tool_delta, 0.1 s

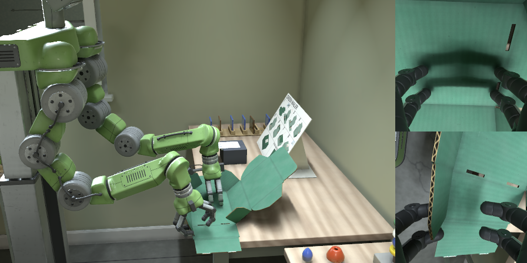R -10 788 1225, 29 95 11, 88 -31 36, 46, tips 18 -31 131, 18 31 131, -18 31 130, -18 -31 130. L 51 800 1461, 10 99 0, -8 1 100, 89, tips 18 52 147, 18 -52 147, -18 -52 147, -18 51 147. Base. Camera 1599, -1 34 94, 100 2 0

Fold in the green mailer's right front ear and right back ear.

R499530501499502484501t500500500i500500500m500500500r500500500 L503501511499500500497t499499500i500501501m500500500r500500500 B500500500
